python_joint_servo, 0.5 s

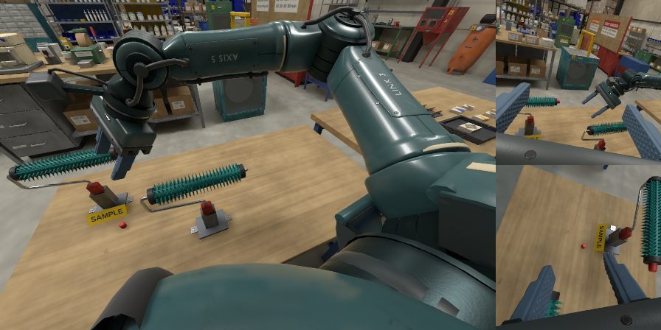R joints 111 23 -96 103 -74 50 -32, 442 78 336, 18 59 -79, 89 24 38, 58. L joints 11 65 87 132 -58 92 22, 207 341 563, 85 -52 -7, -51 -86 4, 110. Torso joints 403. Base. Head -29 44. Camera 101 -40 555, 63 -35 -69, -49 -87 0
right.servo_j([1.945, 0.409, -1.680, 1.792, -1.294, 0.878, -0.563])
right.gripper.move(0.058)
left.servo_j([0.188, 1.141, 1.521, 2.308, -1.010, 1.602, 0.377])
left.gripper.move(0.110)
torso.move(0.403)
base.move(0.000, 0.000, 0.000)
head.move(-0.511, 0.765)

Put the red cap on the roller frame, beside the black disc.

base.move(0.010, 0.085, 0.000)
head.move(-0.508, 0.764)
